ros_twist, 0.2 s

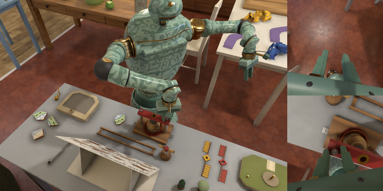R 493 -168 153, 1 0 -100, -29 -96 0, 24. L 473 373 202, 34 8 -94, 21 -98 0, 30. Base. Camera 1016 -544 1008, -61 29 -73, 44 90 -1

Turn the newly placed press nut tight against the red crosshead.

right_twist: {linear: {x: 0.000, y: 0.000, z: -0.002}, angular: {x: 0.00, y: 0.00, z: 2.01}}
right_gripper: {position: 0.024}
left_twist: {linear: {x: 0.000, y: 0.000, z: 0.000}, angular: {x: 0.00, y: 0.00, z: 0.00}}
left_gripper: {position: 0.030}
cmd_vel: {linear: {x: 0.000, y: 0.000}, angular: {z: 0.00}}
